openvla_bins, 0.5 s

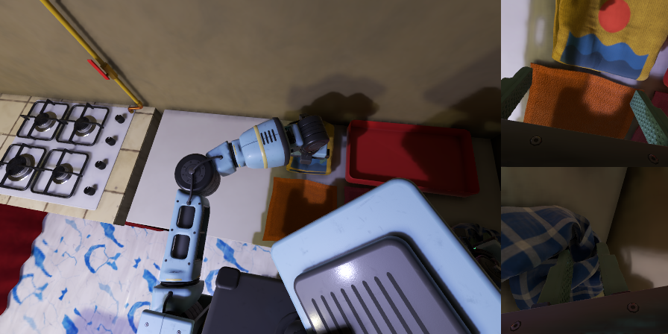R 720 228 717, 69 -22 69, 43 -64 -64, 28. L 182 -31 787, 12 27 96, 98 11 -15, 110. Base. Camera 898, -11 -35 -93

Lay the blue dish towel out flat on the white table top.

145 123 147 128 128 128 65 128 128 128 128 128 128 255 128 128 128
